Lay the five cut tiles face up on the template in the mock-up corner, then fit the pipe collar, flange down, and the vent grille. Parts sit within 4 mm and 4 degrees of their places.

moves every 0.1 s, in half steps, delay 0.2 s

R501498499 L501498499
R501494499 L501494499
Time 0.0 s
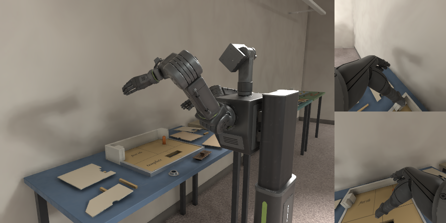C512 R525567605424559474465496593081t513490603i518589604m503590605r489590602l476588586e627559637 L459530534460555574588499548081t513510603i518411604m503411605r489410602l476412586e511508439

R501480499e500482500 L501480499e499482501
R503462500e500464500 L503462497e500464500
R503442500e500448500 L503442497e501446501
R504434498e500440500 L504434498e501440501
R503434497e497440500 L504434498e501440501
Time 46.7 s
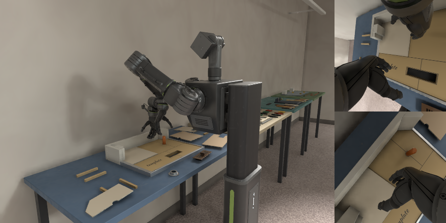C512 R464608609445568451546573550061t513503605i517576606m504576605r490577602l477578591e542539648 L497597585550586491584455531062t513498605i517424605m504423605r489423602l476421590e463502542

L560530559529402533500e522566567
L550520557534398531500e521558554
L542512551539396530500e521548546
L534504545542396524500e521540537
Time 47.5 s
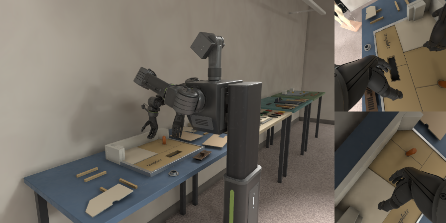C512 R464608609445568451546573550061t513503605i517576606m504576605r490577602l477578591e542539648 L511604604496587549527454584062t513498605i517424605m504423605r489423602l476421590e470520563

L523490522542408504500e518518519
L525490518540414501500e516518518
L525490515537422498500e514516515
L525492512534430495500e512514513
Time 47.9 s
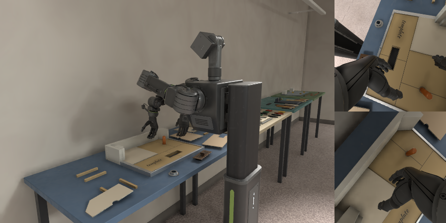C512 R464608609445568451546573550061t513503605i517576606m504576605r490577602l477578591e542539648 L513603609463573557487435575062t513498605i517424605m504423605r489423602l476421590e474524567

L524492511531438495500e510512510
L521494508527446494500
L520494506523454495500
L517496503519464494500
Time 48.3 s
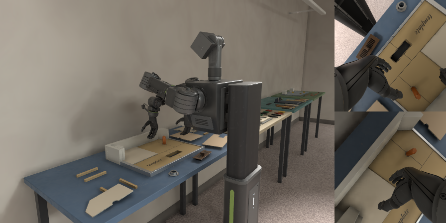C512 R464608609445568451546573550061t513503605i517576606m504576605r490577602l477578591e542539648 L516601611442564551461423551062t513498605i517424605m504423605r489423602l476421590e476526569

L513496502514474495500
L508498500509482497500
hold
hold
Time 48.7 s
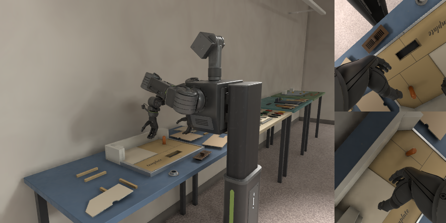C512 R464608609445568451546573550061t513503605i517576606m504576605r490577602l477578591e542539648 L518600612435561545450421534062t513498605i517424605m504423605r489423602l476421590e478527570

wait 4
L499498496
L499498496501500499500
hold
hold
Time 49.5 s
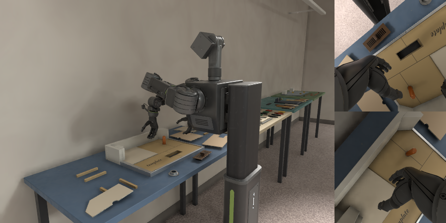C512 R464608609445568451546573550061t513503605i517576606m504576605r490577602l477578591e542539648 L519600612433560544449420532062t513498605i517424605m504423605r489423602l476421590e478527571

hold
R504496507501484499500 Le494514500
R508494517501468499500
R513492532501448499500 L501500499
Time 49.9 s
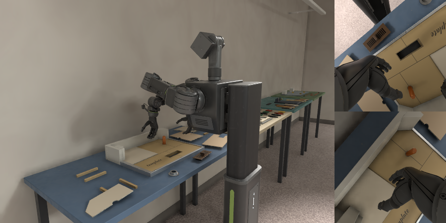C512 R464608609445568451546573550061t513503605i517576606m504576605r490577602l477578591e542539648 L518600612434560544449420532062t513498605i517424605m504423605r489423602l476421590e478527570

R516490540500434497500 Le499512501
R518488546500424497500
R518486546500418497500e508504506
R520488545501416499500e500488500
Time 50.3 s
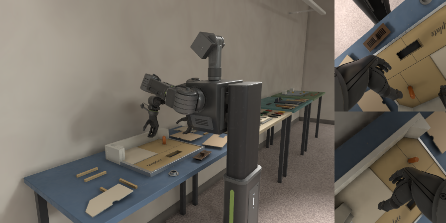C512 R466607613459569440534573560061t513503605i517576606m504576605r490577602l477578591e544540650 L518600612434560544448420532062t513498605i517424605m504423605r489423602l476421590e477528570

R518488543501416499500e492480494
R517488542501416499500e485466487
R517486542503418497500e478468482
R517486542503418497500e475470479
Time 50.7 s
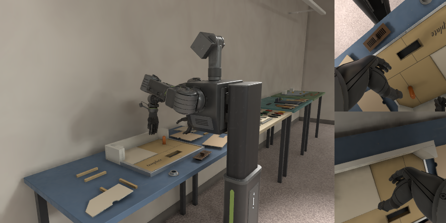C512 R470605620490569428506572569061t513503605i517576606m504576605r490577602l477578591e545539650 L519600612434560544449420532062t513498605i517424605m504423605r489423602l476421590e477529570

R518488540504416499500e478474479
R518486540503416500500e477480481
R520488539503416500500e477482481
R519488537503420500500e482488484
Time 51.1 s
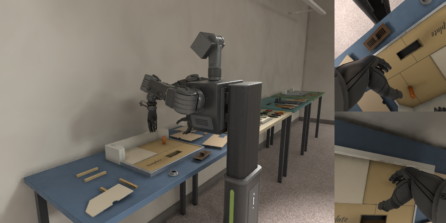C512 R473603627523570432476572565061t513503605i517576606m504576605r490577602l477578591e542533648 L519600612434560544449420532062t513498605i517424605m504423605r489423602l476421590e477529570

R519490535504424499500e484492485
R516490526504438499500
R512492519501452499500
R510494510501472499500
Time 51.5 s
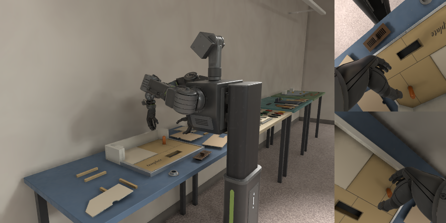C512 R477602635550571450449571549061t513503605i517576606m504576605r490577602l477578591e540531645 L519600612434560544449420532062t513498605i517424605m504423605r489423602l476421590e477529570

R504498504
R503498500500494500500
hold
hold
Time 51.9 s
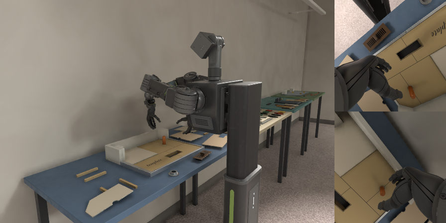C512 R479601638560571462441571538061t513503605i517576606m504576605r490577602l477578591e539530645 L519600612434560544449420532062t513498605i517424605m504423605r489423602l476421590e477529570

hold
B501497498
B505487493
B511474485
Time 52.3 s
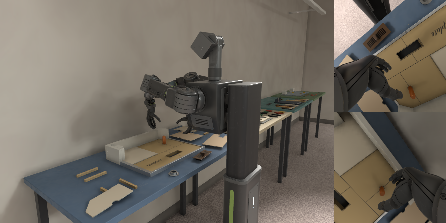C512 R479601638560571463440571537061t513503605i517576606m504576605r490577602l477578591e539531645 L519600612434560544449420532062t513498605i517424605m504423605r489423602l476421590e477529570

R506502506 B516460477
B519450471
B521444468
B522444467
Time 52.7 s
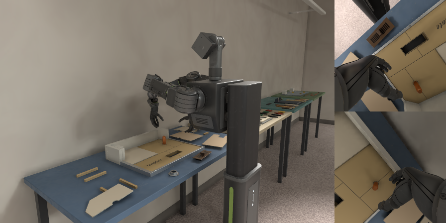C512 R486601649559571461442571540061t513503605i517576606m504576605r490577602l477578591e547531656 L524600622436560547450420533062t513498605i517424605m504423605r489423602l476421590e482529584

B521447469
B518454473
B514464479
B509477487
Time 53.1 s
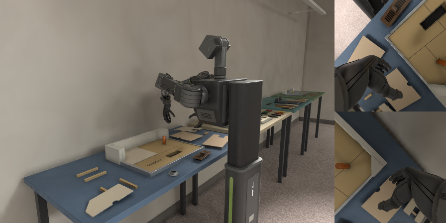C512 R507601682554571455446571545061t513503605i517576606m504576605r490577602l477578591e567530680 L543601651440560552453420538062t513498605i517424605m504423605r489423602l476421590e496529614

hold
hold
hold
hold
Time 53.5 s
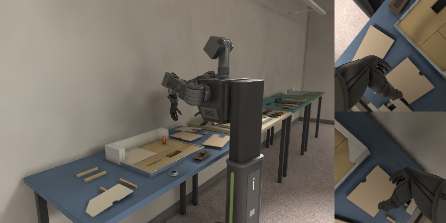C512 R518601695552571452447571547061t513503605i517576606m504576605r490577602l477578591e577530690 L552601663442560555455420540062t513498605i517424605m504423605r489423602l476421590e503529628

hold
hold
hold
hold
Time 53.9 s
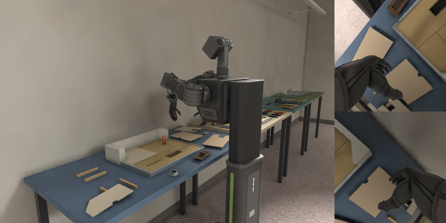C512 R516601693553571453448571547061t513503605i517576606m504576605r490577602l477578591e577531690 L551600661442560555455420540062t513498605i517424605m504423605r489423602l476421590e503529627

hold
hold
hold
hold
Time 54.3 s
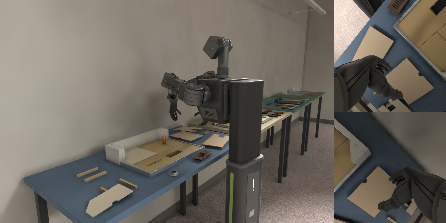C512 R517601694553571453448571547061t513503605i517576606m504576605r490577602l477578591e577531690 L551600662442560555455420540062t513498605i517424605m504423605r489423602l476421590e503529628

R498524503 L498524503e495538504
R496550509 L493550510e485574504
R492580517 L490580517e486602505
R489596522e478546496 L487594520e490608500
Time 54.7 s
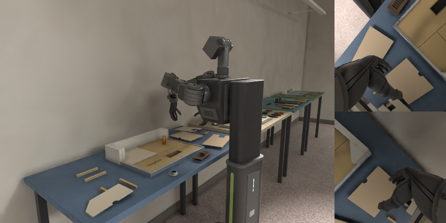C512 R517602694553571453448571547061t513503605i517576606m504576605r490577602l477578591e577531690 L551601662442560555455420540062t513498605i517424605m504423605r489423602l476421590e503530628

R490592520e469572484 L488590519e497596498
R492572514 L492572514e496574495
R494544508 L494544508502502501500e496546495
L498522503
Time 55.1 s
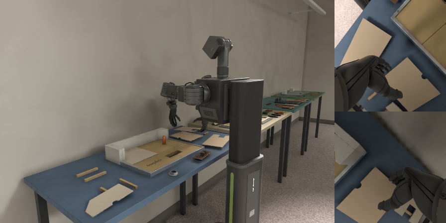C512 R515615697553570452448571547061t513503605i517576606m504577605r490577602l477578591e573540689 L549614665442561554455420540062t513498605i517424605m504423605r489423602l476421590e501546628

hold
hold
hold
hold
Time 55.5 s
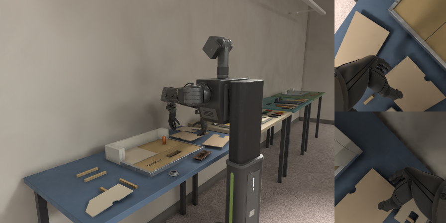C512 R515621699553570452448571547061t513503605i517576606m504577605r490577602l477578591e571545688 L549620667442560555455420540062t513498605i517424605m504423605r489423602l476421590e501552628

hold
R501498496
R499498494
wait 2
R501498496500502500500
hold
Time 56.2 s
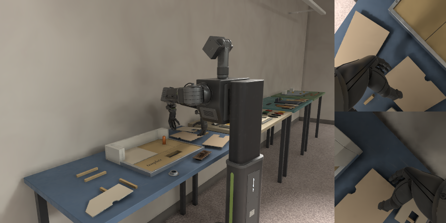C512 R514621698553571453448571547061t513503605i517576606m504577605r490577602l477578591e571545687 L549620667442560555455420540062t513498605i517424605m504423605r489423602l476421590e501552628

hold
hold
R502516497 L498516499e498520496
R505534496 L497534500498500499500e498538493
R506544495 L494544501e497548490
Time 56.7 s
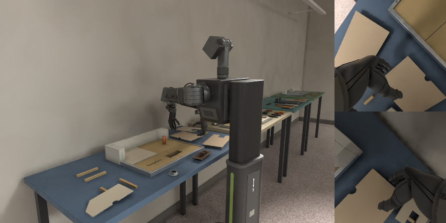C512 R514621698552571452448571548061t513503605i517576606m504577605r490577602l477578591e571545688 L549620667442560555455420540062t513498605i517424605m504423605r489423602l476421590e501552628

R506542495 L494542501e499542492
R506534495 L496536499e499536492
R506528495502500501500 L497530500e499532492
R510520490 L495520504e496524492
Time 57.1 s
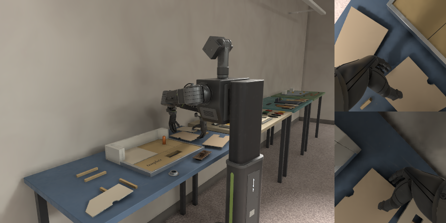C512 R515627698552570452448571548061t513503605i517576606m504577605r490577602l477578591e570549687 L548626667442561555455421541062t513498605i517424605m504423605r489423602l476421590e501558627

R514510485 L488510509e493516492
R516502482 L484504511e492510494
R516502482m499500500 L482502514e492508494
R512502487i500502499 L486502512
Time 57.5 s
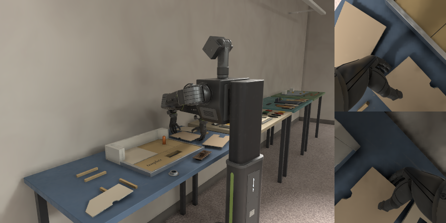C512 R516631697552571453448570548060t513503605i517575606m504576605r490577602l477578591e571550687 L547630668443561555455421541061t513498605i517424605m504425605r489423602l476421590e501562626

R509502492
Lm500497500
Ri500502500
Li501499501
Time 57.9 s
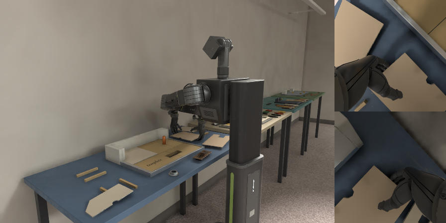C512 R518631695552571453447570548061t513503605i517576605m503576605r490577602l477578591e573549689 L546630669443561555455421541061t513498605i517424605m504425605r489423602l476421590e500563625

hold
R502494497 L496496502m500496500
R502482497i500502501 L496484499
R502468497 L496468499m499496500e494468505
R502454497 L498454499m499499500e496454509
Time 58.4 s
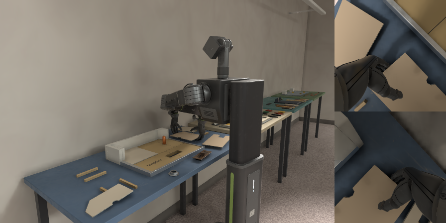C512 R518631695552571453447570548061t513503605i518576605m503576605r490577602l477578591e573548689 L545630670443561555454421541061t513498605i518424606m504425605r489423602l476421590e500563625

R502434494r499498499 L501434498i500501500m500501500r500501500e494434511
R502410494i501498500 L501412498i500502500m500502500e493416510
R501390496500504500500 L495392494502504501500e485398504
R501380496500512500500i500497500r500498500 L488380486500510500500i499503500r500502501
